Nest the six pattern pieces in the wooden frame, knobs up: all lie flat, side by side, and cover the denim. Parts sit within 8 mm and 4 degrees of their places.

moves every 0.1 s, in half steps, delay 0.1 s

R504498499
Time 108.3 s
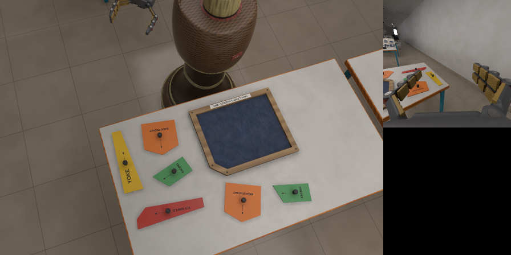C569 R454755452468507406406488531132e490647514

B499499500
B498495500
B496490500
B493484500
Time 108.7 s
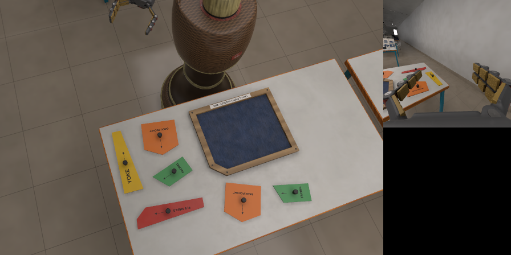C569 R453755452468507406406488531132e489648514

R497498499 B491479500
B489474500
B487470500
B485466500
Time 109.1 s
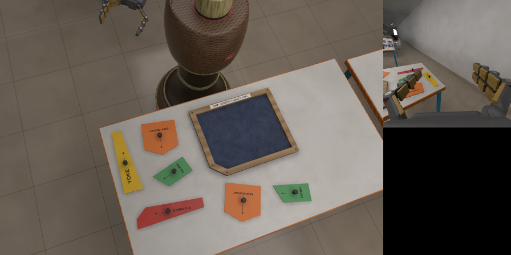C569 R443755450468507406406488532132e481647512

B484463499
B482460499
B481457500
B481455500
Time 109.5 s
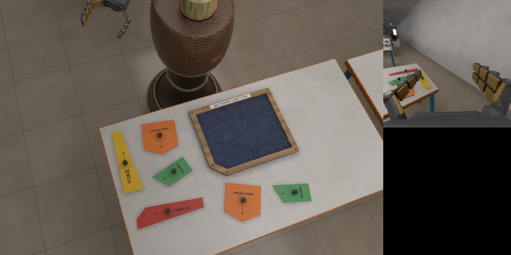C569 R426755446467507406406488532132e464647509

B480454500
B480454500
B480454500
B480455499
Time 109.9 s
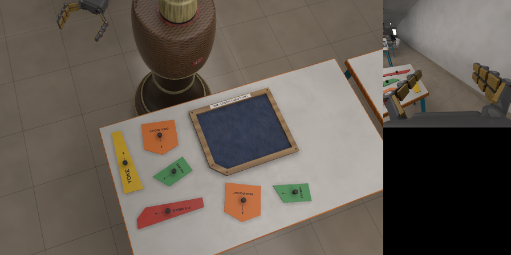C569 R405756442468507406406488532132e444647505

B480456499
B481457500
B483460500
B484463500
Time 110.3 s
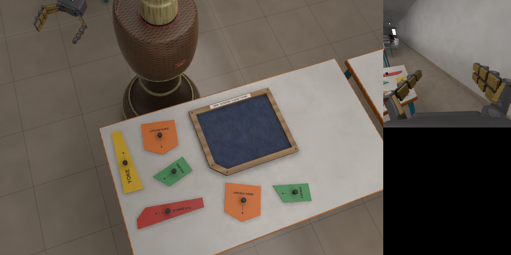C569 R385755439467507406406488532132e424647501

B485467500
B487471500
B489475500
B491479500
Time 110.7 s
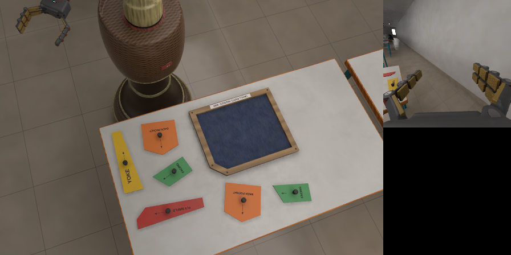C569 R371756436467507406406488532132e409647499

B494485500
B496490499
hold
hold
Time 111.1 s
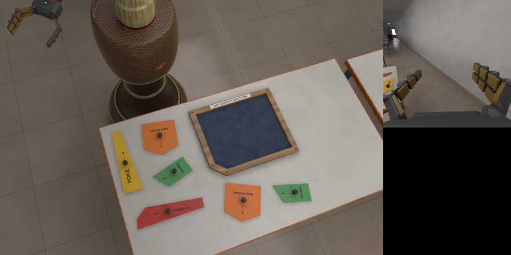C569 R364755434467507406406488532132e401647497

hold
hold
hold
R512498492502494499460
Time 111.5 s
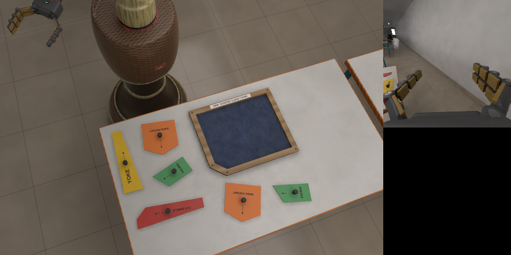C569 R365755435467507406406488532132e401647497

R530496483504486499460
R552494473508476497460
R566492464509468497500
R574492459511464496500
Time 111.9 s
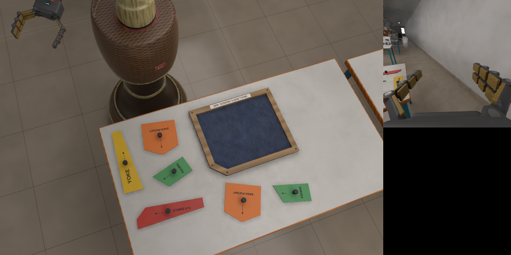C569 R372755431479511403403489520132e403646495

R578494455511462496500
R578494455512460498460
R578494455512460498460
R579492455513462500460
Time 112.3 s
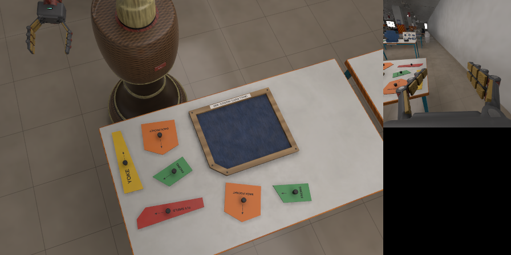C569 R387754421506519402401491492105e407640489

R579492455511462500460
R579492453511460500460
R579494453511460502460
R579494453511462502500
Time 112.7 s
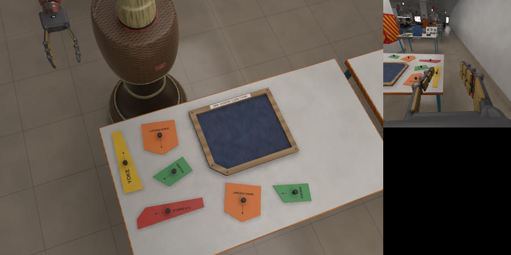C569 R403753412533528410407493464068e413636480

R579494455511462502500
R581492454510462505500
R579492455510462505500
R579492455510462505500
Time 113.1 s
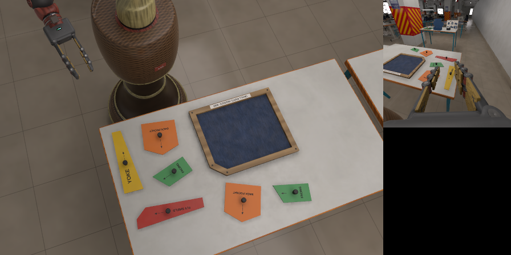C569 R419753402555536425421494439042e419633471

R579492453508462506500
R581492454509462507500
R581494454509462507500
R581492454507462508500
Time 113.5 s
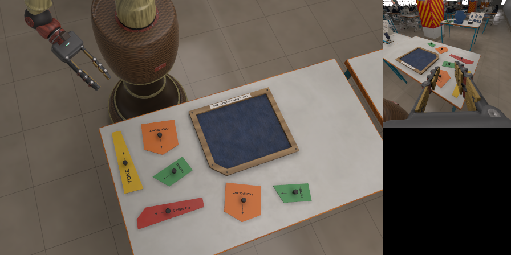C569 R436752392571545446441497420042e426631462

R581494454507462508500
R581492454505464509500
R581492454505464509500
R582492456503462509500
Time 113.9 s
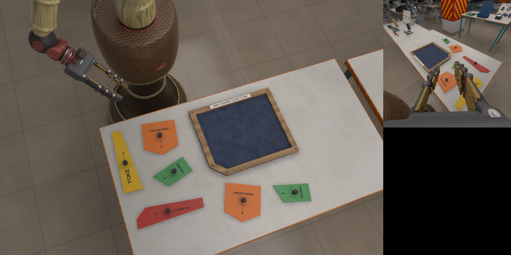C569 R453751381580552469465498406042e432630453

R582492456503462509500
R577492460503466509500
R568492463501472508500
R550492474500478506500
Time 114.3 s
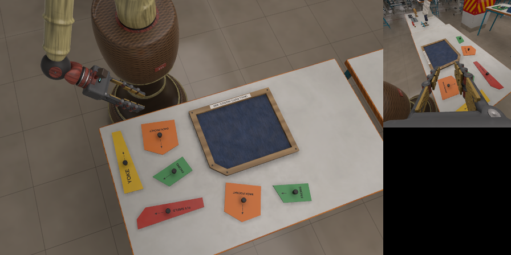C569 R469751372580559493491500400042e439631442

R533494484499486504500
R515496495
R505496502500498500500
hold
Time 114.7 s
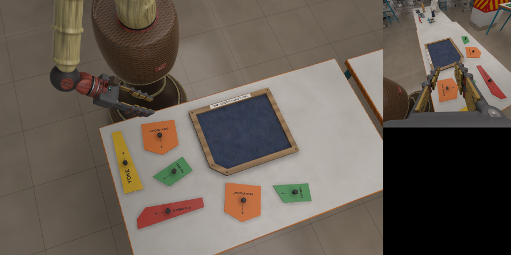C569 R475750368579561500500500400042e442632438

hold
hold
hold
R501496504
hold
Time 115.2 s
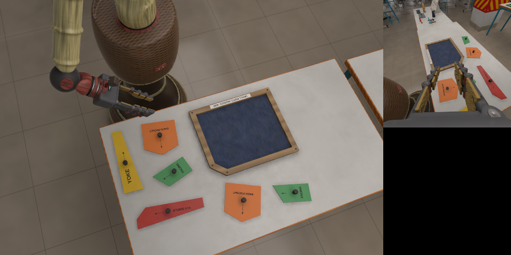C569 R475750368579561500500500400042e442632438

hold
R499496504
hold
R501496504
R501498504
R501504504e499510496
R501514504e499520496
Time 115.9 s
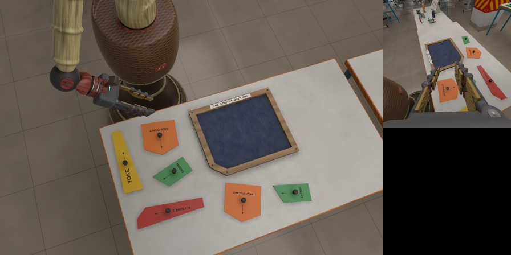C569 R475750369579561500500500400042e443632438

R501524504e499530496
R501532502e499536496
R499540503e498542494
R499546504e497546491
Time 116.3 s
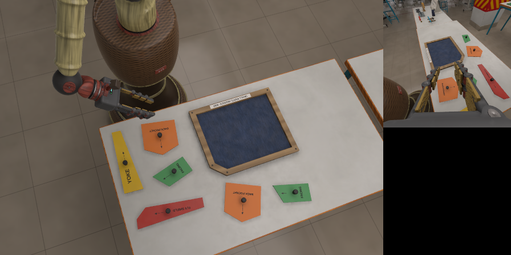C569 R475757369579561500500500400042e442638438

R501544504e497544491
R501536504e498540494
R501534502e499538496
R501532504e499538498
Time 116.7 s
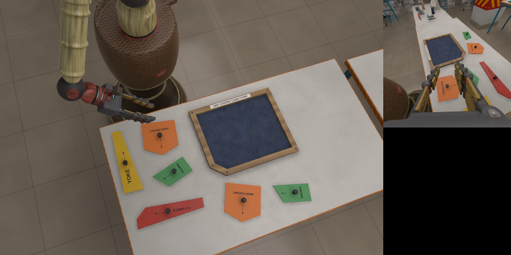C569 R475766369579561500500501400042e442646437

R501532504e499540498
R501536504e499540496
R499534503e499540496
R499532503e499540498
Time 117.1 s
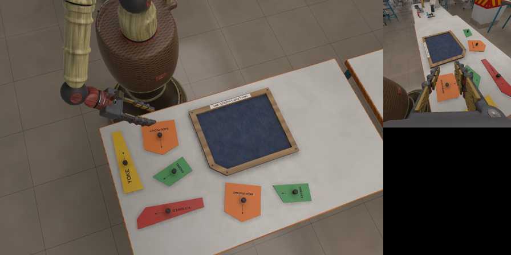C569 R475774369579561500500500400042e442654437

R501536502e499542496
R501538504e498542494
R501534504e499540496
R501532502e499538498
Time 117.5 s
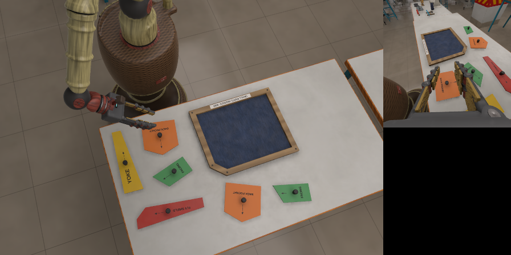C569 R475782369579561501500501400042e442663437

R501534502e499540496
R501536502e499540496
R499536504e499540496
R499534504e499538496
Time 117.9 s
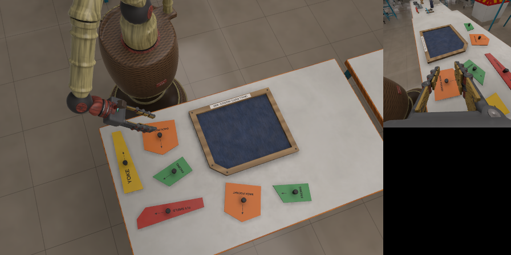C569 R475790369579561500500500400042e442671437

R501530504e499536498
R501530502e499536498
R501532502e499538498
R501534502e499540496
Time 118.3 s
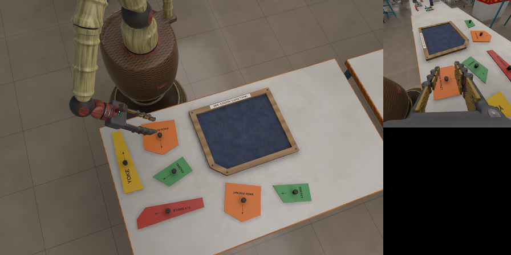C569 R475798369579561500500500400042e442678437

R501532502e499538498
R501532502e499538496
R501532504e499538496
R499532504e499538496
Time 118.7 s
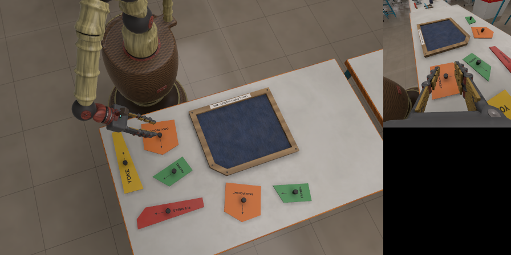C569 R475805369579561500500500400042e442686437

R499532503e499536498
R501532502e499538496
R501532502e499538496
R501530502e499536498
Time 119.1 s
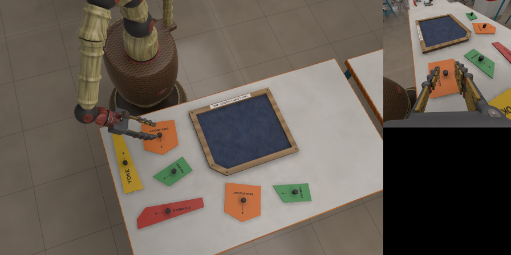C569 R475813369579561500500500400042e442693437

R501522502e501532502
R501512504e501524504
hold
hold
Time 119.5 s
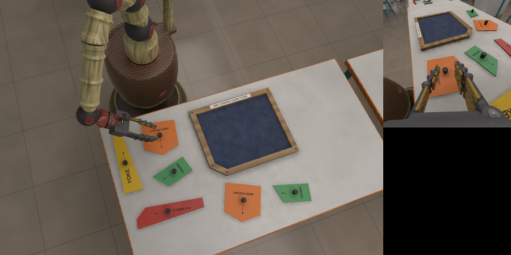C569 R475817369579561500500500400042e443700438

hold
hold
R501500502
hold
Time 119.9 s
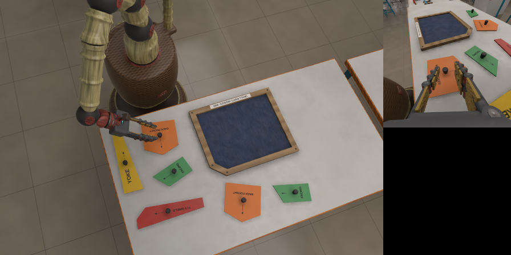C569 R475817369579561500500500400042e443700438

R506504506
R512510510499500498500
R521520512
R525526510499502498500
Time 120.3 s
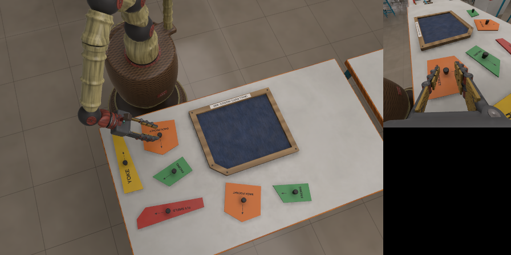C569 R477819370580561500500500400042e443700437

R524528508
R519526506499500498488
R514516504
R507510502
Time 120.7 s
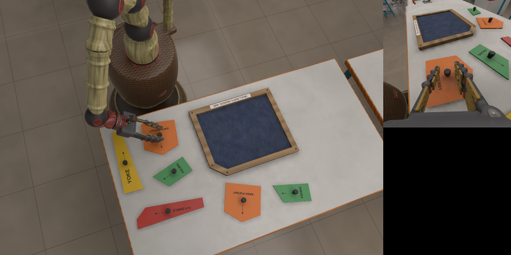C569 R481826371580559500500500400042e443702434

hold
hold
R501496502500500500466
hold
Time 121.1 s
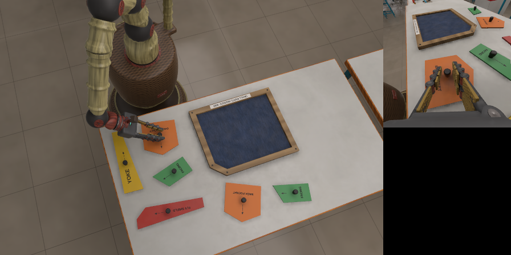C569 R482827371580559500500500400029e443703433

R501498502
hold
hold
hold
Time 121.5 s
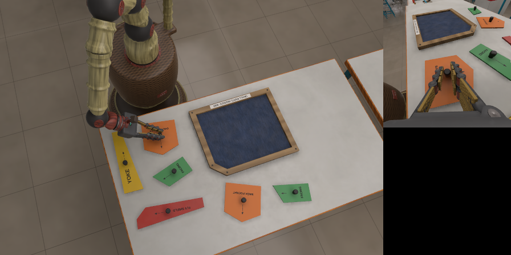C569 R482827371580559500500500400019e443703433

hold
hold
hold
hold
R501480502
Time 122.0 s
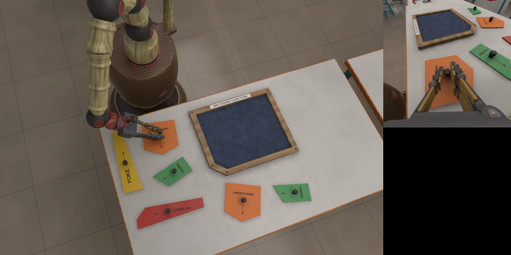C569 R482827371580559500500500400019e443703433

R501462504
R503442503
R508434506
R527438511
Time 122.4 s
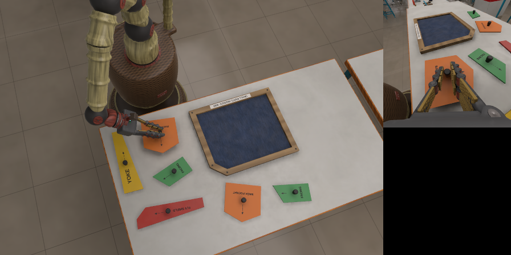C569 R482819371580560500500500400019e445700437

R553450517500498500500
R578462523500496500500
R595472528500496500500
R603482531499496498500
